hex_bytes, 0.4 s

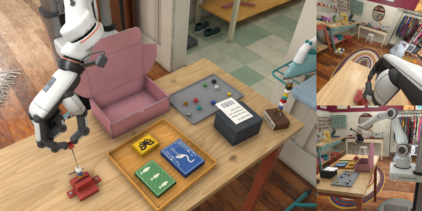R -228 584 471, 21 93 -29, -81 0 -59, 0, tips 24 49 154, 26 79 157, 9 63 92, -14 60 83, -31 58 75. Base. Camera 782, 0 68 73, 100 0 0

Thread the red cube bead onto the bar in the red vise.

7F77F08257FB7FF80DFF1800800800800800800800800800800800800800800800800800800
